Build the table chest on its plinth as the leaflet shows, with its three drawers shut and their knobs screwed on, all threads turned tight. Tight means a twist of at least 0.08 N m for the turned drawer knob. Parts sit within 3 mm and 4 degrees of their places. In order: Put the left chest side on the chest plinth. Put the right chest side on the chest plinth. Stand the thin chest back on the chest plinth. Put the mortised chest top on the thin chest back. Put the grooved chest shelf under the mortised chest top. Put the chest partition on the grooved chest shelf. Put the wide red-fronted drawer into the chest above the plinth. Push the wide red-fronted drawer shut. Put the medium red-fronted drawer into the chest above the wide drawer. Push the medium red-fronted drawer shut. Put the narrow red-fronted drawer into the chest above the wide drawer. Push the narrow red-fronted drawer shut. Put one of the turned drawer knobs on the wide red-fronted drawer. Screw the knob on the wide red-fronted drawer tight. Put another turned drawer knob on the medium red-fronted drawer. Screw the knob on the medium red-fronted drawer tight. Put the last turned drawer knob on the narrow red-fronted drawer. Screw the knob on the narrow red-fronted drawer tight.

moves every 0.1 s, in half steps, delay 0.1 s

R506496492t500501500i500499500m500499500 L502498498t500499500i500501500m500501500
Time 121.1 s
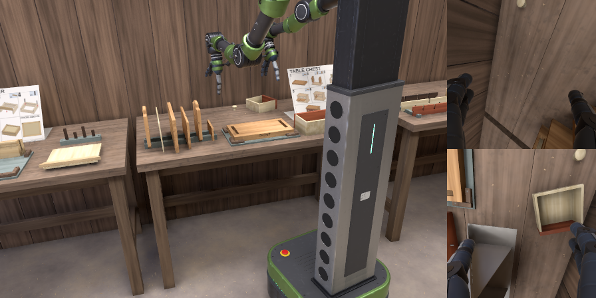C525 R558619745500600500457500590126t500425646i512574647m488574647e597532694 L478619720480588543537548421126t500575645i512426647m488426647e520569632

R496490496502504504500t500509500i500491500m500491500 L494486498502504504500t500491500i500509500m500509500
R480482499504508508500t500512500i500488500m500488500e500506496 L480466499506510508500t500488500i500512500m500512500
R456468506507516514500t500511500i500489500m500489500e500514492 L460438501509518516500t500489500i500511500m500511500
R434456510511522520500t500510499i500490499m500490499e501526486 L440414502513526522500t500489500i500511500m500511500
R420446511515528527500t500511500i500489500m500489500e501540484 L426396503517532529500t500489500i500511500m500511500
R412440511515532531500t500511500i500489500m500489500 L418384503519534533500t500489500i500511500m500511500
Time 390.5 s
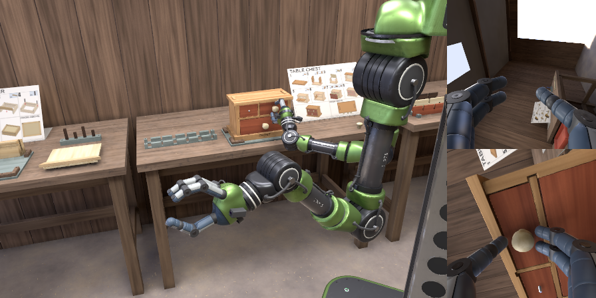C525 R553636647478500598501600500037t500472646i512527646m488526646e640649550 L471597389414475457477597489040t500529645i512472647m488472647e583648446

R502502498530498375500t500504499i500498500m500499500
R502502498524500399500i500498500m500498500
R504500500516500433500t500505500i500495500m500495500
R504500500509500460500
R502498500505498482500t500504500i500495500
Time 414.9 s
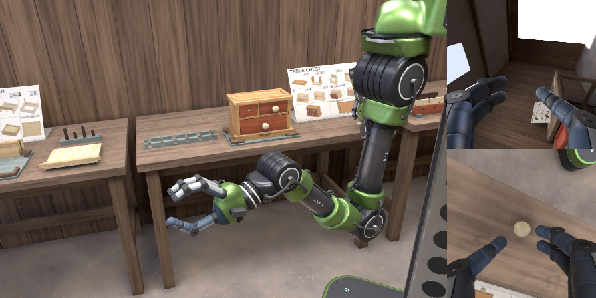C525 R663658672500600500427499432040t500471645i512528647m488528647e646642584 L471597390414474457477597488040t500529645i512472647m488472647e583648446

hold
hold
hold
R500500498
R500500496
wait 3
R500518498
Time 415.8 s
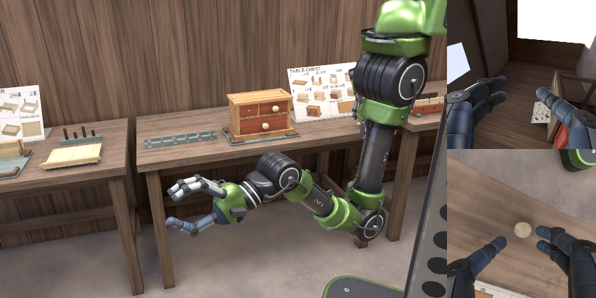C525 R663659672500600500427500432040t500471645i512528647m488528647e645642583 L471597390414474457477597488040t500529645i512472647m488472647e583648446

R500538498t500503500i500497500m500496500
R500554498t500504499i500497499m500496499
R502554498t500503500i500496500
R502540500t500505500i500495500m500494500
Rm500495500
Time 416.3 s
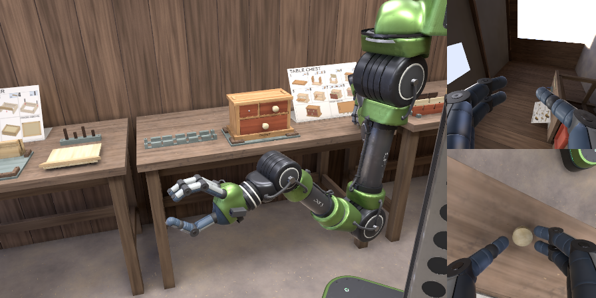C525 R663667672500600500427500432032t500475645i512524647m488524646e645643580 L471597390414474457477597488040t500529645i512472647m488472647e583648446

Rt500504500i500495500
Rt500505500i500495500m500495500
Ri500495500m500495500
Rt500499500i500499500m500495500
Rt500503499i500497499m500497499
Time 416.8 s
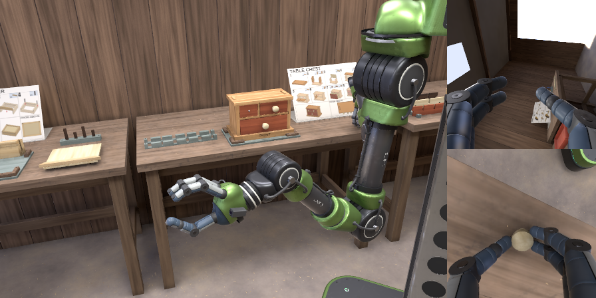C525 R663668672500600500427500432024t500479646i512519647m488519647e645643580 L471597389414474457477597488040t500529645i512472647m488472647e583648446

Rt500508497i500494498m500495498
R502500498t500512496i500493497m500494497
Rt500509497i500494498m500495498
R500496498i500493498m500494498
R498474498m500493498
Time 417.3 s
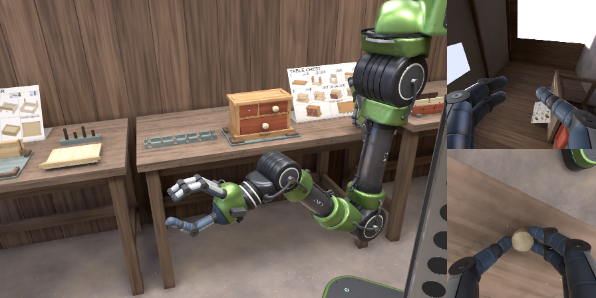C525 R663668672500600500427500432022t500480645i512519646m488519646e645643580 L471597390414474457477597488040t500529645i512472647m488472647e582648446

R492452496502498496500t500508498
R468438489508490488500
R441440480515482481500i500492498
R415450473521474475500t500509497
R401460468525470471500t500510496i500492497m500492497
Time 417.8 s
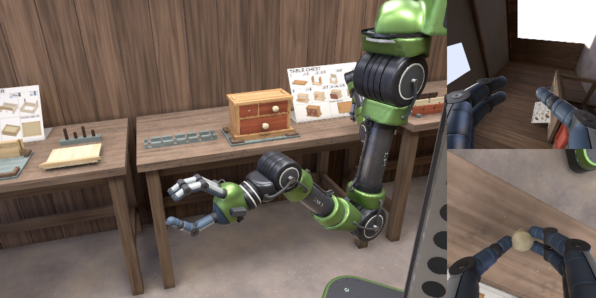C525 R656659670508599506432510427021t500480645i512518647m488518646e642644577 L471597390414474457477597488040t500529645i512472647m488472647e582648446

R397470464527468469500
R395474462527468467500t500511496i500490497m500491497
R397474462527468467500
R399472460527466469500
R401472458527466469500
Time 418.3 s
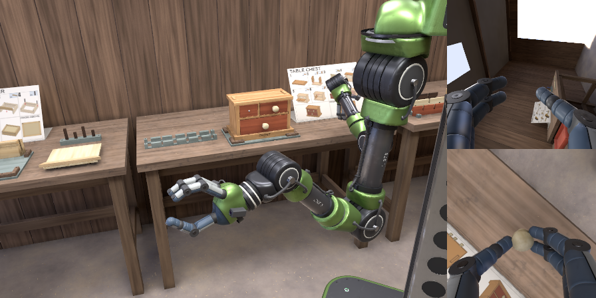C525 R637653664525593527454536419021t500481645i512518647m488518646e638648562 L471597389414475456477597489040t500529645i512472647m488472647e582648446

R405472457527466469500
R405472457527466469500
R408470455527466469500
R410470455525464469500
R414470453525464469500
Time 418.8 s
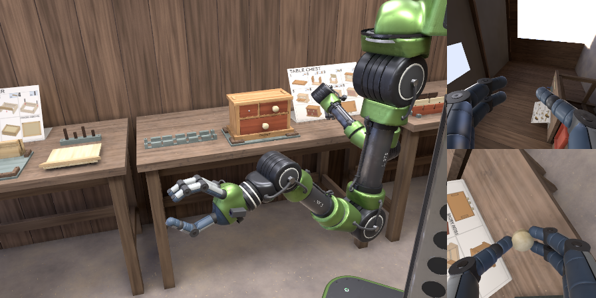C525 R619647657535579549482558420021t500481645i512518647m488518646e641649551 L471597389414475456477597489040t500529645i512472647m488472647e583648446

R416470453527464469500
R416470453527464471500
R416472453527464471500
R414472455527464471500
R412474455527464471500
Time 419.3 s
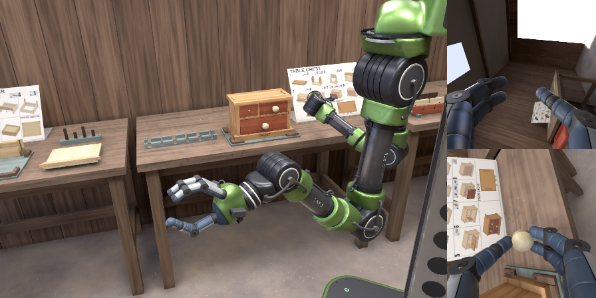C525 R602641648536561570513571431021t500481645i512518647m488518646e647649545 L471597389414475456477597489040t500529645i512472647m488472647e583648446

R410476455527464471500
R408478453527464471500
R406480453527464471500
R404482455527464471500
R399486456527462471500
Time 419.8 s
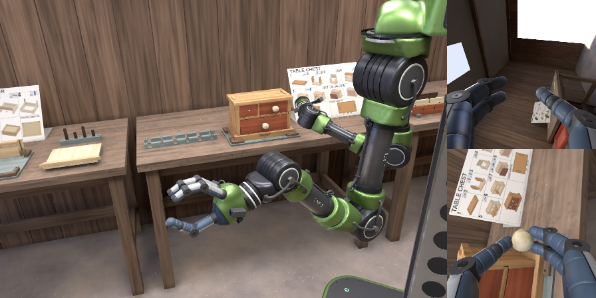C525 R584637640527541587542576451021t500481645i512518647m488518646e650648544 L471597389414475457477597489040t500529645i512472647m488472647e582648446

R393490458527462473500
R389494458527462473500
R383496460525462473500
R379500464525462471500
R373502467525460471500
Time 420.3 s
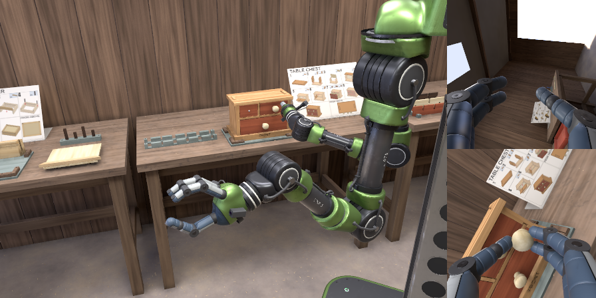C525 R562635633511521597565572477021t500481645i512518647m488518646e648649546 L471597389414475457477597489040t500529645i512472647m488472647e582648446

R371506473525460471500
R369506481523460471500
R368508487523462469500
R370506499523464469500
R380504510521466471500
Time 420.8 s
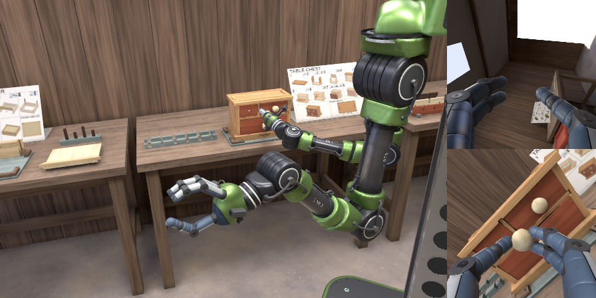C525 R536636629489505599581559506021t500481645i512518647m488518646e639649549 L471597389414475457477597489040t500529645i512472647m488472647e583648446

R409502529515474479500
R443500540
R473500539
hold
hold
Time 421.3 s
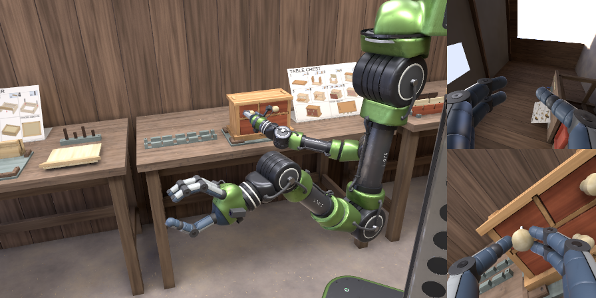C525 R523636634478500598585550519021t500481645i512518647m488518646e631648553 L471597389414475457477597489040t500529645i512472647m488472647e583648446

hold
hold
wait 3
Rt500510497i500490496
hold
hold
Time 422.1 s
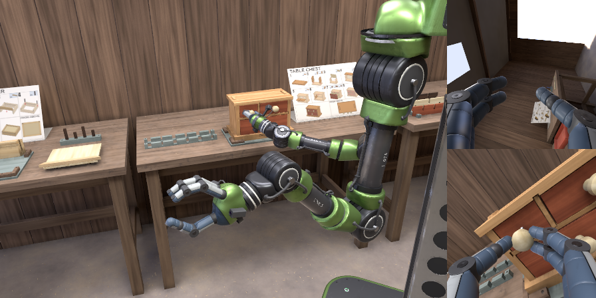C525 R523636635478500598584550519021t500480645i512518646m488518646e631648553 L471597389414475457477597489040t500529645i512472647m488472647e583648446

R502498504
R500498508502502500500
R500498512
R499500514502504500500
R499500516
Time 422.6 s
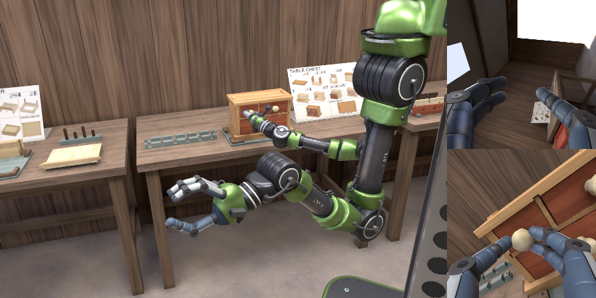C525 R523636636479500598585550519021t500480645i512518646m488518646e630648553 L471597389414475457477597489040t500529645i512472647m488472647e583648446

R497498516
R499498514
R499498514
R500500512
R500500512
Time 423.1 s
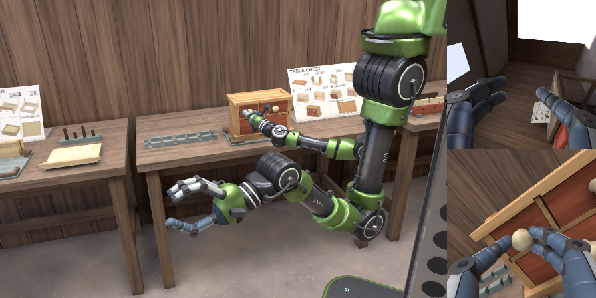C525 R522636639480499598585550518021t500480645i512518646m488518646e628647554 L471597389414475457477597489040t500529645i512472647m488472647e583648446

R500498510
R500498508
R502498500
hold
hold
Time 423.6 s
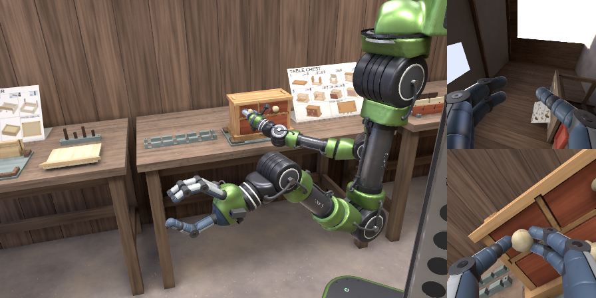C525 R522636639480499598585550518021t500480645i512518646m488518646e628647554 L471597389414475457477597489040t500529645i512472647m488472647e583648446

hold
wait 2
R504498500496498514500
R506498502491498532500
R506498502484498563500
R504498502479498593500
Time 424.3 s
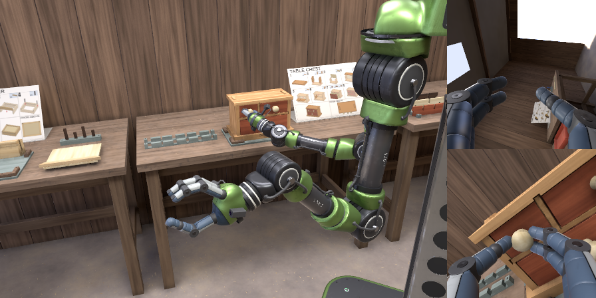C525 R522636639479500598580557517021t500480645i512518646m488518646e628647554 L471597389414475457477597489040t500529645i512472647m488472647e583648446

R502498502474498619500
R502498502471498635500
R502498502469500641500
R502498502469502645500
R504500502469502645500
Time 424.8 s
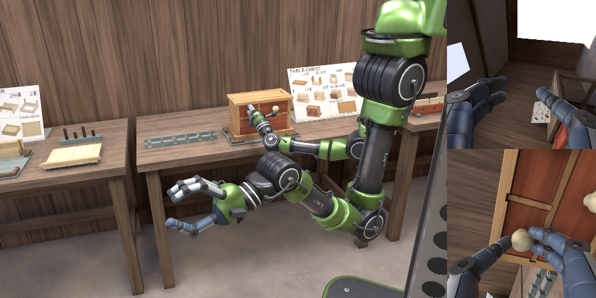C525 R523636639477501597516599502021t500480645i512518646m488518646e618645557 L471597389414475457477597489040t500529645i512472647m488472647e583648446

R504500502467502645500
R506500502467504645500
R506500502465504645500
R506500502465504645500
R504502502465504645500
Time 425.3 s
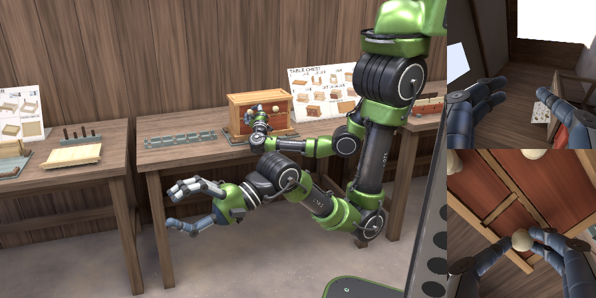C525 R523636640476500597429568483021t500480645i512518646m488518646e605640559 L471597389414475457477597489040t500529645i512472647m488472647e583648446

R504502502465504645500
R504502502465502645500
R504502502465502645500
R502502502465502645500
R502502502465502645500
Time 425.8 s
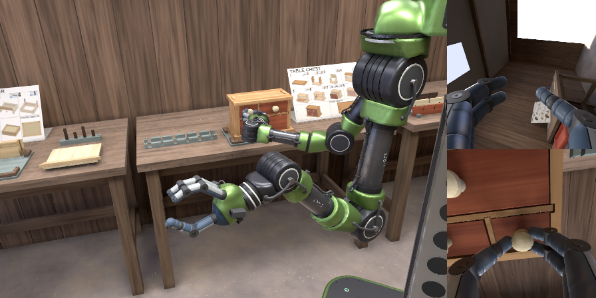C525 R523636640477499597405478477021t500480645i512518646m488518646e602639559 L471597389414475457477597489040t500529645i512472647m488472647e583648446

R502502502465502643500
R502502502465500643500
R502502502465500643500
R502500502465500645500
R502500502465500645500
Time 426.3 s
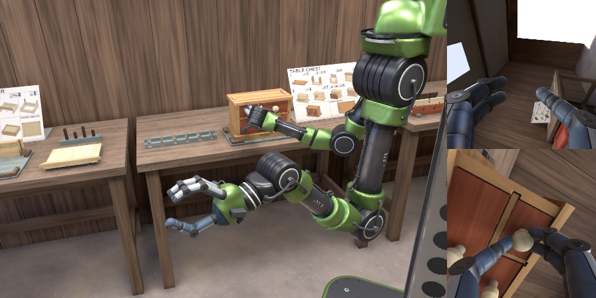C525 R523636640478499598464407491021t500480645i512518646m488518646e610642559 L471597389414475457477597489040t500529645i512472647m488472647e583648446

R502500502465498645500
R502500502467498645500
R502500502467498645500
R502500502467500645500
R502498502467500647500
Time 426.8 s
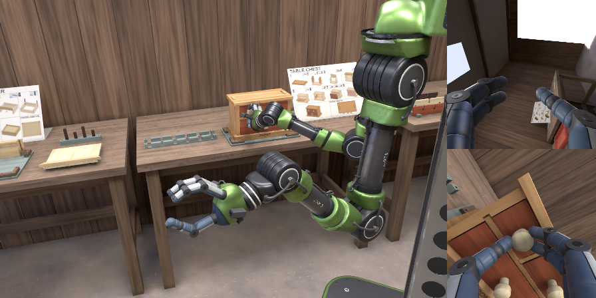C525 R522636640479500598555417512021t500480645i512518646m488518646e622646557 L471597389414475457477597489040t500529645i512472647m488472647e583648446

R502498504469500645500
R502498504473498627500
R502498502478496603500t500508498i500493498m500492498
R500498500488496566500t500503499i500497499m500497499
R500500500t500499500i500501500m500501500
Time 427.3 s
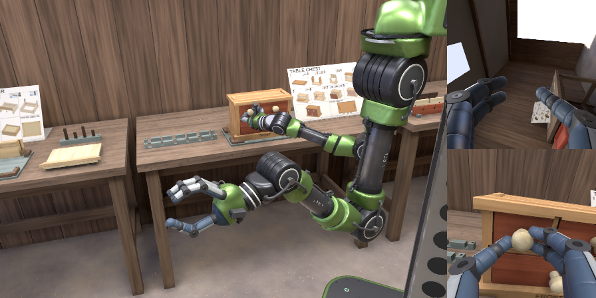C525 R522636640479501598597489521021t500480645i512518646m488518646e629648554 L471597389414475456477597489040t500529645i512472647m488472647e583648446

R500500500500498512500t500498500i500502500m500502500
R502500500502498498500t500497500i500503500m500503500
R504500500507500478500t500496500i500504500m500504500
R504498500512500456500t500495500i500506500m500506500
R504498500519500425500
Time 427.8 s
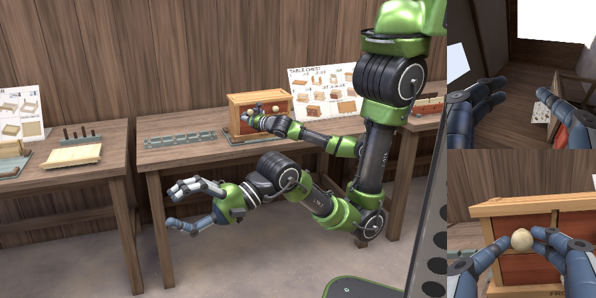C525 R522636640478500598597493522029t500476645i512522646m488522646e630648554 L471597389414475457477597489040t500529645i512472647m488472647e583648446

R502500500524498395500
R500500498526498375500m500502500
R498500498529498365500
R500500498529498361500
R502500498529500359500
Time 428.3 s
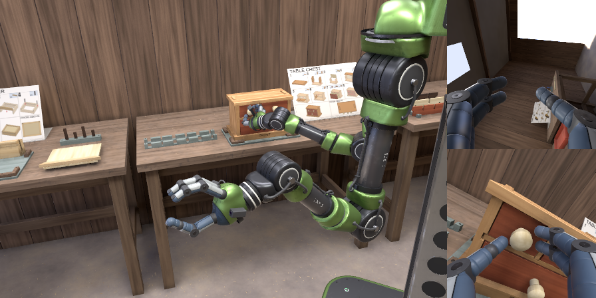C525 R523636640478499598568429515036t500473645i512526646m488526646e623646556 L471597389414475457477597489040t500529645i512472647m488472647e583648446

R504500500529500359500
R504500500531502359500
R504498500531502359500
R504498500531502359500
R504496500531502359500
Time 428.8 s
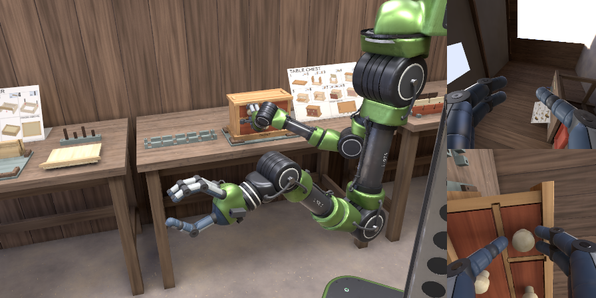C525 R523637640477499597483402495037t500473645i512526646m488526646e610642559 L471597389414475457477597489040t500529645i512472647m488472647e583648446

R506496500531502359500
R504496498531502359500
R504498500533502361500
R502496500533502361500
R504498500533502361500
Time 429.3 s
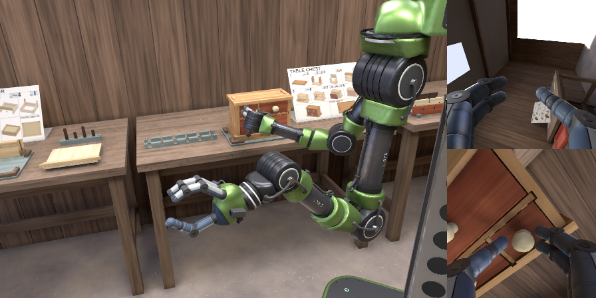C525 R523636640477500597412457479037t500473645i512526646m488526646e603639559 L471597389414475457477597489040t500529645i512472647m488472647e583648446

R504496498533502361500
R504498498533502359500
R502498498533500359500
R502498500533500359500
R502498500533500361500
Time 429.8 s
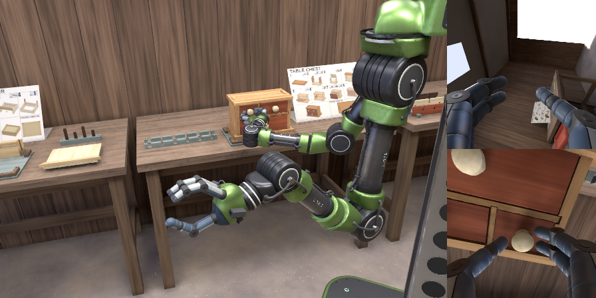C525 R523636640477501597415549480037t500473645i512526646m488526646e604640559 L471597389414475457477597489040t500529645i512472647m488472647e583648446

R502500500535500359500
R502498500535500361500
R504500500535500359500
R504498498535498359500
R504500498533498359500
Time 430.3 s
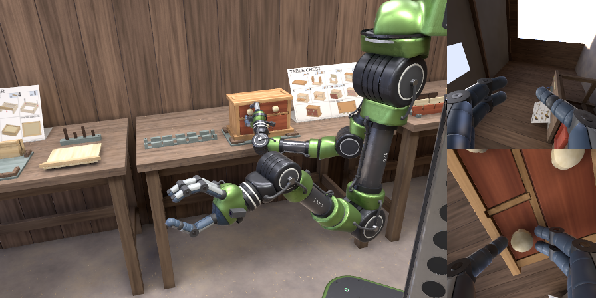C525 R522636640478501598489599497037t500473645i512526646m488526646e616644557 L471597389414475457477597489040t500529645i512472647m488472647e583648446

R502500498533498361500
R502500500533498363500t500502500i500497500m500497500
R502500500528498379500i500498500m500498500
R502498498524496401500
R502496498516496433500t500504500i500496500m500495500
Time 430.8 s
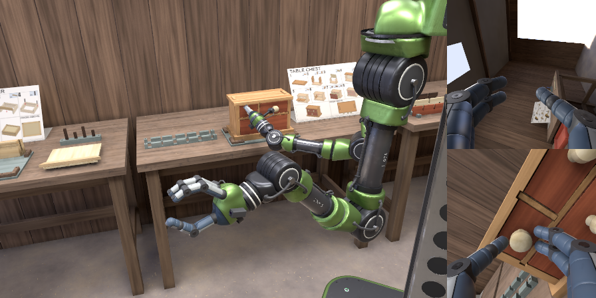C525 R522637640480501598570570514033t500474645i512524646m488525646e627647555 L471597389414475457477597489040t500529645i512472647m488472647e583648446

R500496498509496460500
Rt500504500i500496500
Rt500504500i500496500m500495500
Rt500504500i500496500m500495500
Rt500499500i500496500
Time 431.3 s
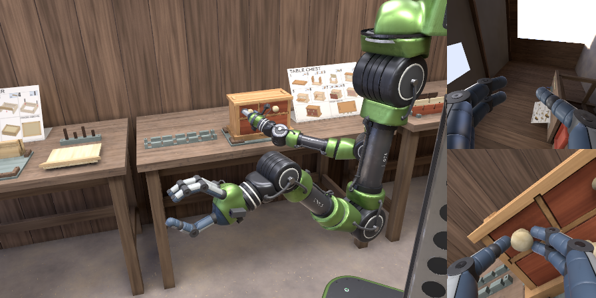C525 R522636640478501598584550519024t500478645i512520646m488519647e629647554 L471597389414475457477597489040t500529645i512472647m488472647e583648446

Rt500502499i500499499m500499499
R502498500t500507497i500496498m500496498
R502498500500500502500t500512496i500494498m500493497
R504498500498500512500t500512496i500493498m500492497
R504498500495500528500
R504498500488500562500t500510497i500492498
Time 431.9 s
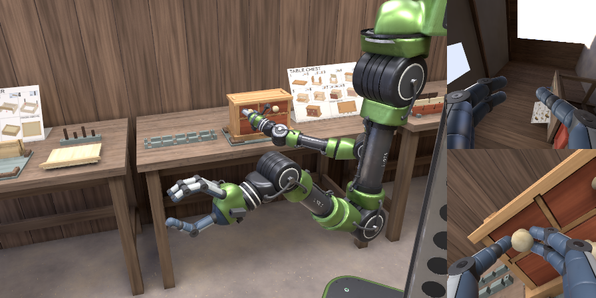C525 R522636640478501598582554518021t500480644i512519646m488518646e629647554 L471597389414475457477597489040t500529645i512472647m488472647e583648446

R502498500479500593500
R502498500474500621500
R502496500471500635500
R502498500469500643500
R502498500469500645500
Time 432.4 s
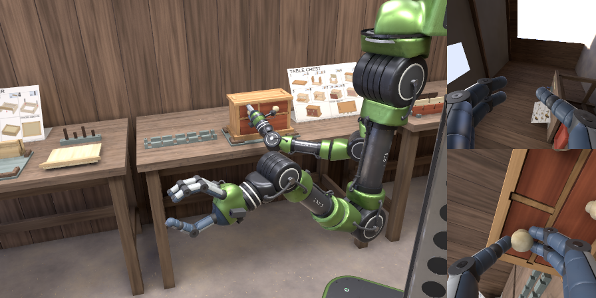C525 R523636640478501597525597505021t500480645i512518646m488518646e620645557 L471597389414475457477597489040t500529645i512472647m488472647e583648446

R504498500469500645500
R504498500467502645500
R504500500467502645500
R504500500465504645500
R504500500465504645500
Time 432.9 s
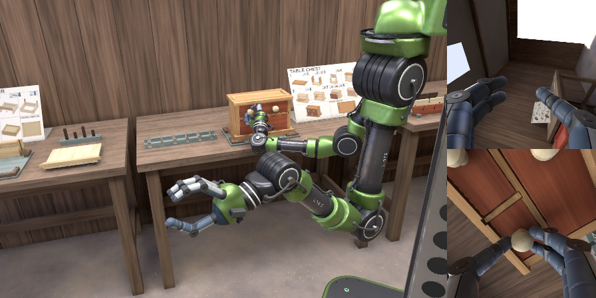C525 R523636640476499597436575485021t500480645i512518646m488518646e607641559 L471597389414475457477597489040t500529645i512472647m488472647e583648446

R504500500465502643500
R504502500465502643500
R504502500465502643500
R504502500465502643500
R502502502465502643500
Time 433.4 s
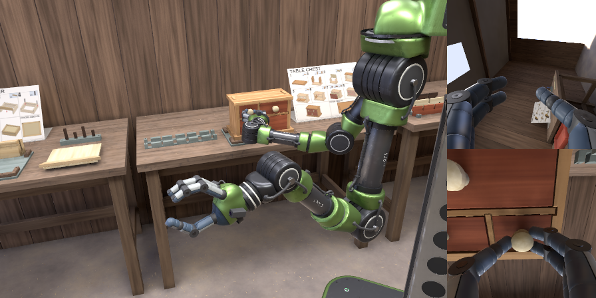C525 R523636640477499597403487477021t500480645i512518646m488518646e602639559 L471597389414475457477597489040t500529645i512472647m488472647e583648446

R502502502465502645500
R502502500465500645500
R502502500465500645500
R502502500465500643500
R500500500465500643500
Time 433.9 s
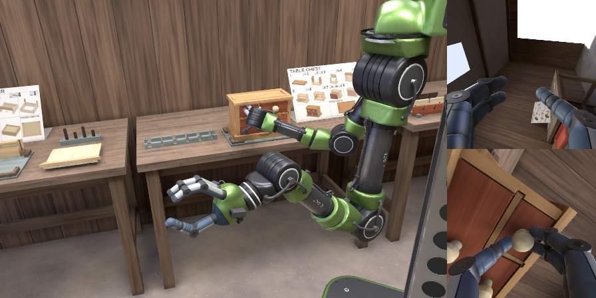C525 R523636640478499597456411489021t500480645i512519646m488518646e608641559 L471597389414475457477597489040t500529645i512472647m488472647e583648446

R500500500465500643500
R500500500465498645500
R502498500465498645500
R502498500467498645500
R502498502467500645500
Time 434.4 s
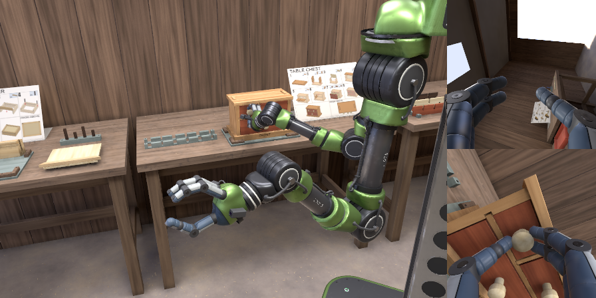C525 R522637640478500598547412510021t500481645i512519646m488518646e620645557 L471597389414475457477597489040t500529645i512472647m488472647e583648446

R502498502467500645500
R504496502467498643500
R504498500472498625500
R502498500478496603500t500507498i500493498m500493499
R500500500488496566500t500503499i500497499m500497499
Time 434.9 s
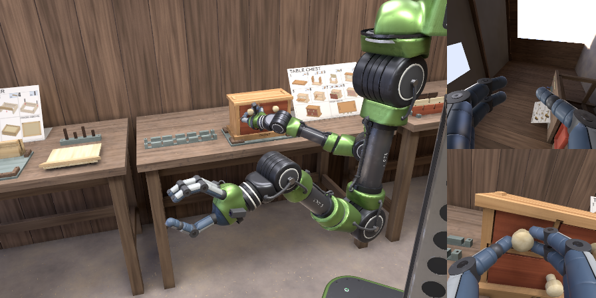C525 R522636640479501598596484521021t500480645i512519646m488518646e629647554 L471597389414475457477597489040t500529645i512472647m488472647e583648446

R500500498t500499500i500501500m500501500
R500500498500498510500t500498500i500502500m500502500
R502498498502500498500t500497500i500504500m500504500
R502498500505500478500t500496500i500504500m500504500
R502498500510500456500t500495500i500506500m500505500
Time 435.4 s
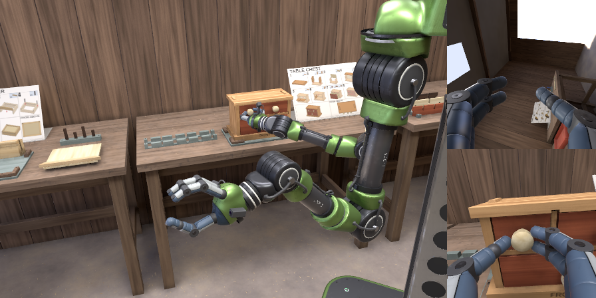C525 R522636640478500598597496522028t500477645i512522646m488522646e630648554 L471597389414475457477597489040t500529645i512472647m488472647e583648446

R502498500517500425500m500504500
R502502500524500395500i500503500m500503500
R500502498528498375500
R500500498529498365500m500501500
R500500498529498361500
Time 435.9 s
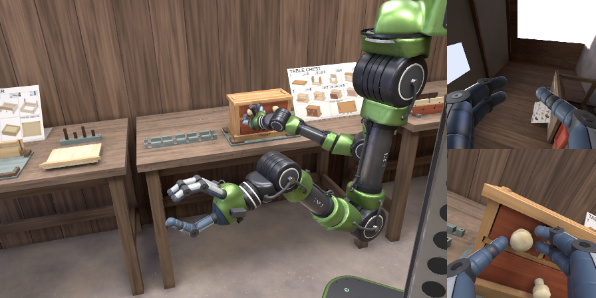C525 R522637640478499598575435516036t500473645i512526646m488526646e625647556 L471597389414475457477597489040t500529645i512472647m488472647e583648446

R502500498531500359500
R504500498531500359500
R506500500531502359500
R504498500531502359500
R504498500531504359500
